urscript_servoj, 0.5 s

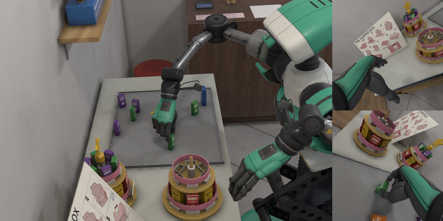R joints 110 56 -105 110 101 -46 -14, 503 -107 65, 0 0 -100, 46 89 0, 12, tips 20 28 125, 18 68 125, 7 44 74, -10 41 66, -21 39 60. L joints 101 112 -54 132 101 -83 24, 351 382 260, 0 0 -100, -100 0 0, 96, tips 15 12 123, 21 -106 124, 4 -106 125, -13 -107 122, -28 -104 102. Torso joints 190. Base. Camera 632 1090 1009, -8 -82 -57, -99 14 -6
servoj([1.9283, 0.9824, -1.8280, 1.9219, 1.7582, -0.7943, -0.2386]) # right
rq_move(222) # right
set_thumb([0.020, 0.028, 0.125]) # right
set_index([0.018, 0.068, 0.125]) # right
set_middle([0.007, 0.044, 0.074]) # right
set_ring([-0.010, 0.041, 0.066]) # right
set_little([-0.021, 0.039, 0.060]) # right
servoj([1.7667, 1.9585, -0.9405, 2.3094, 1.7559, -1.4402, 0.4104]) # left
rq_move(0) # left
set_thumb([0.015, 0.012, 0.123]) # left
set_index([0.021, -0.106, 0.124]) # left
set_middle([0.004, -0.106, 0.125]) # left
set_ring([-0.013, -0.107, 0.122]) # left
set_little([-0.028, -0.104, 0.102]) # left
set_torso([0.190])
set_base([0.000, 0.000, 0.0000])

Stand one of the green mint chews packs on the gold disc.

servoj([2.0739, 0.9256, -1.7798, 1.9322, 1.8278, -0.9010, -0.1194]) # right
rq_move(255) # right
set_thumb([0.021, 0.033, 0.124]) # right
set_index([0.018, 0.063, 0.124]) # right
set_middle([0.007, 0.043, 0.074]) # right
servoj([1.7675, 1.9587, -0.9396, 2.3074, 1.7572, -1.4411, 0.4086]) # left
set_base([0.000, 0.000, 0.0002])
